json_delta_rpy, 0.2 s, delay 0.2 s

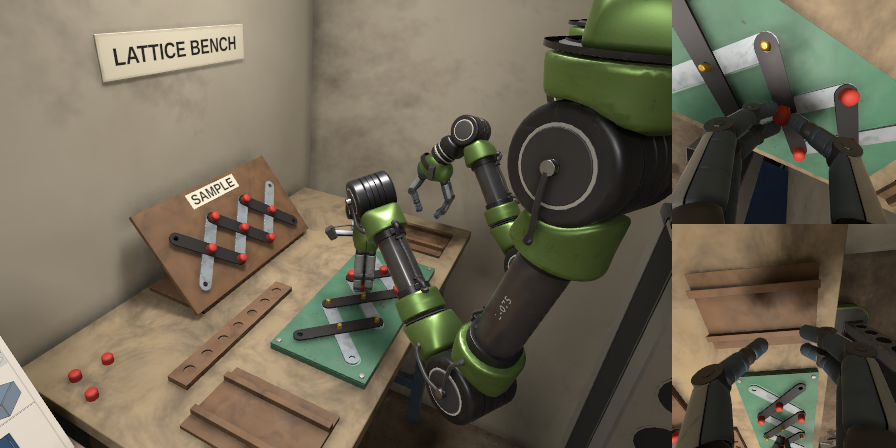R 374 -376 95, -1 0 -100, -100 -1 1, 35, tips 0 -26 145, 12 25 146, -12 26 147. L 408 -33 54, -4 7 -100, 39 -92 -8, 8, tips 0 13 144, 12 -15 147, -12 -10 145. Base. Camera 119 702 613, 39 -79 -47, -88 -46 5

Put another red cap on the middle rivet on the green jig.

{"right": {"grip": 0.28}, "left": {"position": {"x": -0.3, "y": -0.2, "z": 0.3}, "grip": 0.00, "index": {"index_x": 0.0, "index_y": 1.2, "index_z": -0.2}, "middle": {"middle_x": 0.0, "middle_y": 0.9, "middle_z": -0.1}}}
